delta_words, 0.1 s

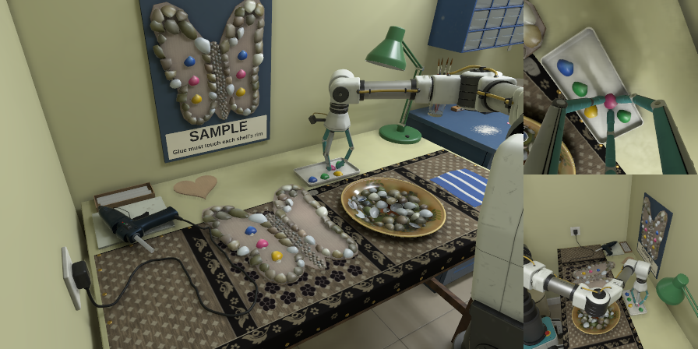R 248 629 1098, 0 100 0, 56 0 83, 24, tips 0 -19 199, 16 9 199, -16 9 199. Base. Camera 645, 0 52 85, 100 0 0

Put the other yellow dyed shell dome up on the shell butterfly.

R right 3 down 1 near 2 cw 11 close 1t500501500i499500500m500500500 B500500500
